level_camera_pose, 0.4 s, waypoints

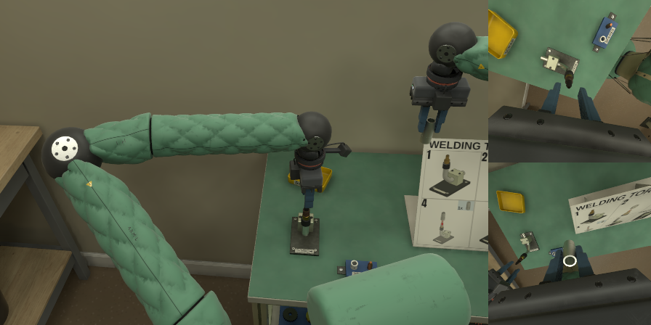R 389 675 821, 0 100 0, 99 0 -13, 24. L 107 832 759, 0 100 0, 1 0 -100, 34. Camera 1038, -4 68 73, 100 6 0
R597669455500600500599500487024 L527708440500600500501500400034

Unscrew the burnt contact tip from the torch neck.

R597669455500600500599500487000 L526716440500600500501500400034
